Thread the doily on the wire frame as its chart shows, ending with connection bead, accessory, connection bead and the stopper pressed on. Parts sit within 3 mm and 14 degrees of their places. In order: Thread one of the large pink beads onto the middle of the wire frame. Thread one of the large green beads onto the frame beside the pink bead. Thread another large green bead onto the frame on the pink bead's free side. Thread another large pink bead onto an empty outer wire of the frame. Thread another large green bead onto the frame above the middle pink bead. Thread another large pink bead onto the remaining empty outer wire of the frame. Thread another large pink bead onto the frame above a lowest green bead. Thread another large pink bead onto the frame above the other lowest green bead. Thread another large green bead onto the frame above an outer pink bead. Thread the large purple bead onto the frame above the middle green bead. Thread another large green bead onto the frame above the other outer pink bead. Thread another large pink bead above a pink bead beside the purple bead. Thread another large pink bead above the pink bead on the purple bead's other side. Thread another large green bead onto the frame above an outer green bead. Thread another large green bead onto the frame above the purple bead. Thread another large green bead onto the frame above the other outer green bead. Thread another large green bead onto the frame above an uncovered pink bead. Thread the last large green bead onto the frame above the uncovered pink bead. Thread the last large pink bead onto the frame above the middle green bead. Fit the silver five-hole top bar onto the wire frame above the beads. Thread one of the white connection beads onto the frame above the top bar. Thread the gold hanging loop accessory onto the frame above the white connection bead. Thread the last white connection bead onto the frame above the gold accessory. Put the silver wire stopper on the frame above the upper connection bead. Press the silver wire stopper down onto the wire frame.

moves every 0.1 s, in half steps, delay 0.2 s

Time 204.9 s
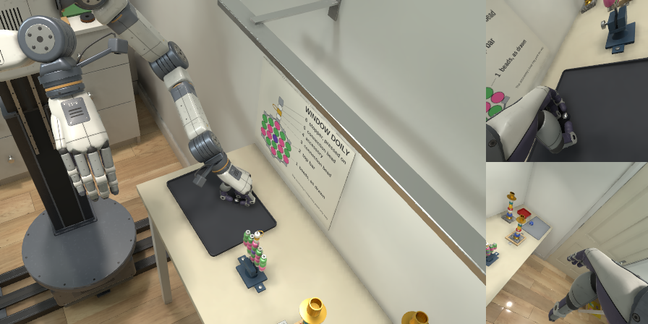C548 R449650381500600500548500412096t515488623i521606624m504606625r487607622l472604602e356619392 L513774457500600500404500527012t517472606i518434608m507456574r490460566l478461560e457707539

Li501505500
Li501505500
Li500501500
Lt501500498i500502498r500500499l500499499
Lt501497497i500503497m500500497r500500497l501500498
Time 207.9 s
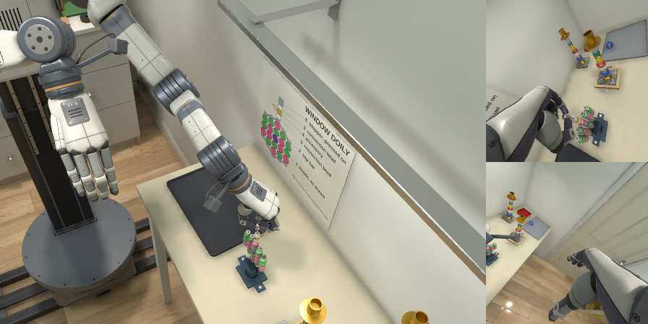C548 R449650381500600500548500412096t515488623i521606624m504606625r487607622l472604602e356619392 L524721399500600501404499527003t518466606i518442608m507455563r490458556l478458551e470690481

hold
hold
hold
hold
hold
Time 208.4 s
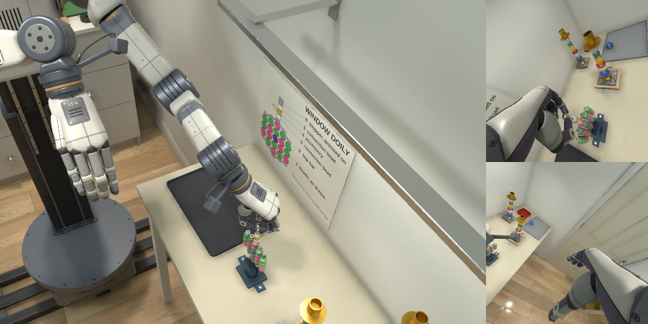C548 R449650381500600500548500412096t515488623i521606624m504606625r487607622l472604602e356619392 L524721398500600500404500527003t518466606i518442608m507455563r490458556l478458551e470690481

hold
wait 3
L501502502499500498500
L501506502498500490500
L501510502496500486500e501510517
L500512500
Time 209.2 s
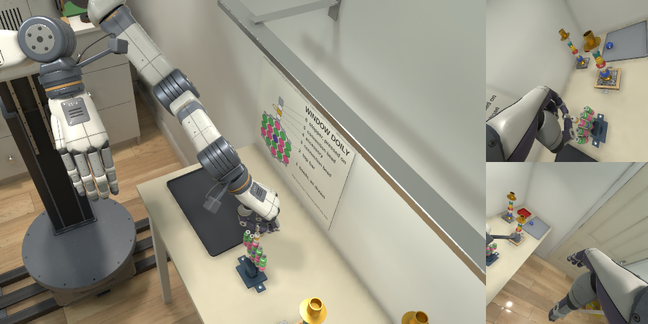C548 R449650381500600500548500412096t515488623i521606624m504606625r487607622l472604602e356619392 L524721399501600500404501527003t518466606i518442608m507455563r490458556l478458551e470690481

L502514499
L500514500
L500512500
L500508500
hold
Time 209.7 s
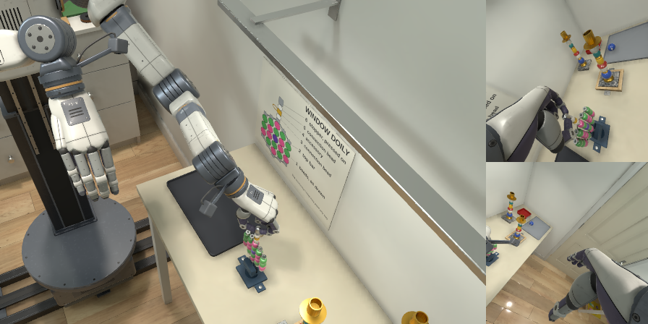C548 R449650381500600500548500412096t515488623i521606624m504606625r487607622l472604602e356619392 L525724399506600499404506527003t518466606i518442608m507455563r490458556l478458551e469691483

hold
hold
hold
hold
hold
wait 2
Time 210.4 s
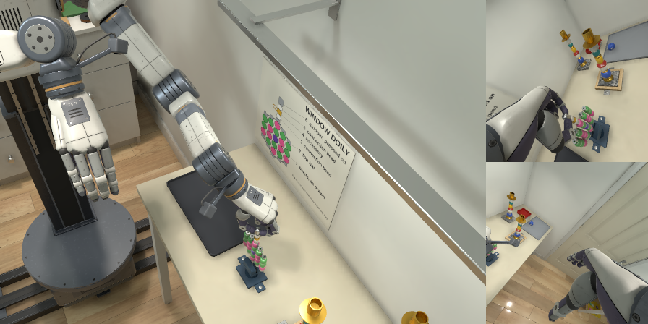C548 R449650381500600500548500412096t515488623i521606624m504606625r487607622l472604602e356619392 L525725398506600499404506527003t518466606i518442608m507455563r490458556l478458551e469692484

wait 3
Lt500497499i501504498
Lt500499500i500501500
Lt500502500i500498500
Lt500504501i499496500
Lt500504501
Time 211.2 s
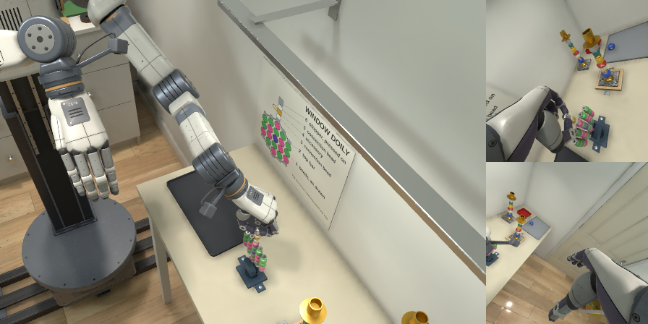C548 R449650381500600500548500412096t515488623i521606624m504606625r487607622l472604602e356619392 L525725399506600499404506527003t518467606i518442608m507455563r490458556l478458551e469692484

Lt500503500
Lt500500499i500497500m500501505r500500503l501501504
Lm500501506r500501504l500501503
L500496500m500500506r500502507l501502506
L500490500m499500506r500501505l500501503
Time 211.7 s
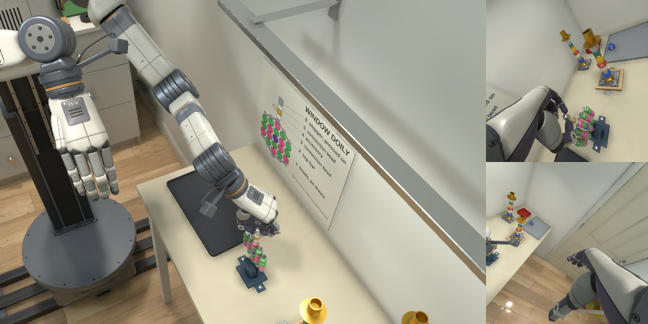C548 R449650381500600500548500412096t515488623i521606624m504606625r487607622l472604602e356619392 L525725399506600499404506527010t518471607i518438608m507455564r490458557l478459552e469692484

L500480500501500502500m499501505r500501504l500500503
L500474500502500510500m500501504l500500502
L500474500503502512500m500500502r500500502l501501502
L500484500502502510500l501500501
Ll501500501
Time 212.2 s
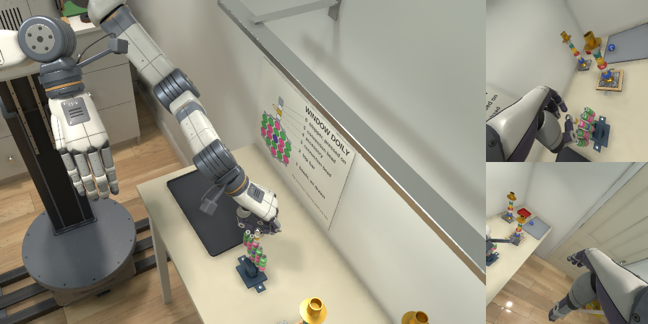C548 R449650381500600500548500412096t515488623i521606624m504606625r487607622l472604602e356619392 L525722399504600499404504527009t518470606i518436608m506457573r490460564l478460558e470691483

hold
hold
L500500500
Lt500495500i501506499
hold
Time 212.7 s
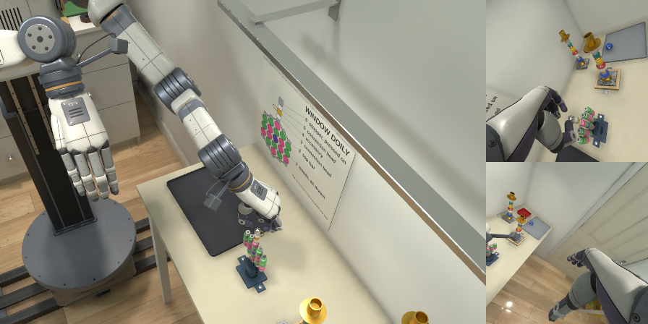C548 R449650381500600500548500412096t515488623i521606624m504606625r487607622l472604602e356619392 L524720399500600500404500528009t518470606i518436608m506456574r490460566l479461559e471689482

L500502500i500505500
Li500505500
Lt500499500i500505500
Lt500498500i501505500
Lt500497500i501505500
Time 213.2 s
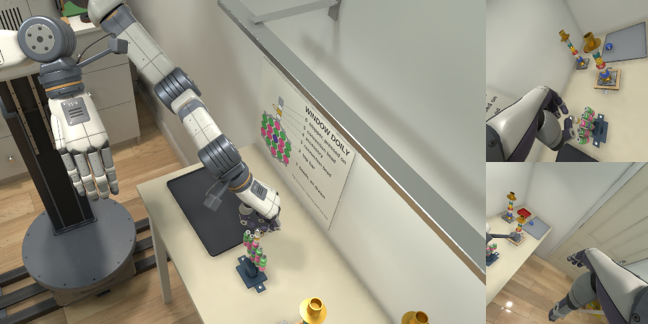C548 R449650381500600500548500412096t515488623i521606624m504606625r487607622l472604602e356619392 L524720399500600500404500528001t518465606i518442608m506456574r490460566l479461559e471689482

Lt500497500
Lt500497500
L500502500t500496500
L500504500t500496500
L500506500t500500499i500501499
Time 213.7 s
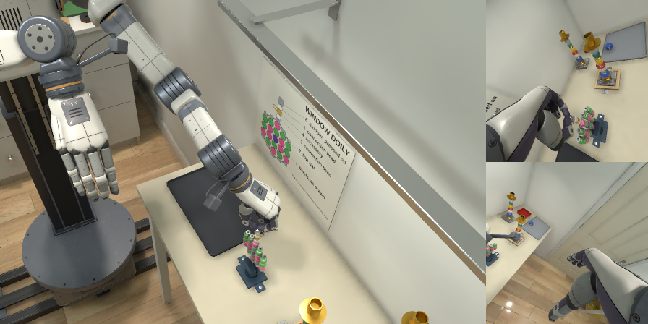C548 R449650381500600500548500412096t515488623i521606624m504606625r487607622l472604602e356619392 L524720399500600500404500528000t518462607i520448608m506456574r490460566l479461559e471689482

L500506500t500498498i500503498m500500499r500500499l500500499
L500506500m500500497r500500497l500500498
L500510500m500500497l500500497
L500514500m500500497r500500497
L500518500m500500497r500499498l500499498
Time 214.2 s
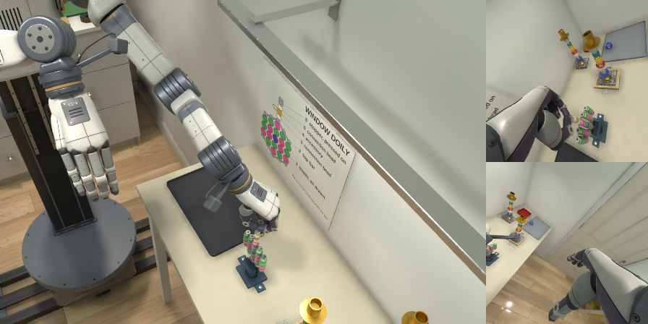C548 R449650381500600500548500412096t515488623i521606624m504606625r487607622l472604602e356619392 L524722399500600500404500528000t517460606i519449608m506456572r490460564l479461558e470689482

L500524500t501489494i502510494
L500530500t503480487i504518487m500500498r500499498
L501536502t505475482i506522482m500500497r500500497l501499498
L501540502i505522483m500500497r500500497
L501542502m500500497r500499497l500499498
